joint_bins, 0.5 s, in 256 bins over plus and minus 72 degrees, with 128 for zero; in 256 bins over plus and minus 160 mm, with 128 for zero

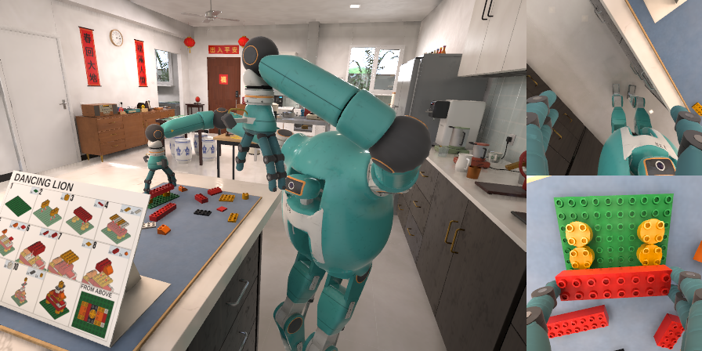R joints 95 91 -94 80 -73 80 -21, 459 -522 74, -1 -1 -100, -89 -46 2, 121, tips 0 -70 146, 12 68 147, -12 69 147. L joints 115 58 -58 92 -65 115 -22, 415 147 321, 0 0 -100, 0 -100 0, 126, tips 0 75 145, 12 -74 147, -12 -74 147. Torso joints 476. Base. Camera 734 622 502, -55 -78 -31, -82 57 4

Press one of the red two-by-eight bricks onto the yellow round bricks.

126 127 128 120 129 128 124 215 128 128 128 128 128 128 128 128 128 128 128 128 128 128 128 128 255 128 128 128 128 128 128 128 128 128 128 128 128 128
